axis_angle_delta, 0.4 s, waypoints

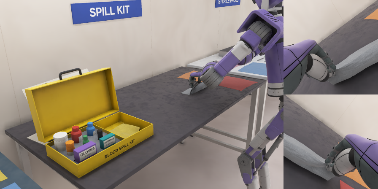R 475 -118 61, 30 -1 -96, 96 -1 30, 0, tips 16 45 122, 24 56 125, 5 55 124, -10 43 55. L 476 77 62, 30 0 -95, -95 1 -30, 0, tips 16 -43 123, 22 -56 126, 4 -52 124, -10 -43 56. Base. Camera -435 1577 649, 64 -69 -35, -74 -67 -4

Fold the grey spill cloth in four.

right position: -3.0 0.0 -2.6; rotation: 0.04 -1.00 -0.01 5.2; thumb: 0.2 2.2 -1.1; index: -0.3 -1.2 -0.6; middle: 0.0 -1.1 -0.6; ring: 0.0 0.0 0.0
left position: -3.0 0.0 -2.6; rotation: -0.08 -1.00 0.00 5.2; thumb: 0.3 -2.4 -1.2; index: -0.1 1.6 -0.7; middle: 0.1 1.1 -0.6; ring: 0.0 0.1 0.1
base: 0.0 0.0 0.0
